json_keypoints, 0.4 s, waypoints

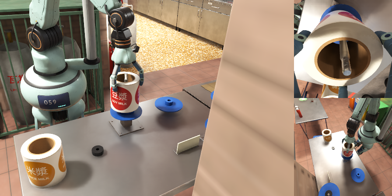R 311 310 220, 5 4 -100, 98 20 5, 111, tips 0 -65 147, 54 31 147, -56 32 147. Camera 1162 130 659, -82 27 -51, 29 96 4
{"arm": {"points": [305.8, 304.8, 339.8, 246.9, 296.4, 216.5, 375.5, 323.2, 223.5], "thumb": [0.0, -64.7, 147.0], "index": [53.7, 31.1, 147.2], "middle": [-55.7, 32.5, 147.2]}}

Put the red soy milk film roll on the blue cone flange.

{"arm": {"points": [304.8, 305.6, 339.1, 253.3, 298.8, 216.2, 367.5, 322.6, 222.5], "thumb": [0.0, -35.6, 145.2], "index": [17.4, 9.4, 141.1], "middle": [-17.8, 10.7, 142.0]}}
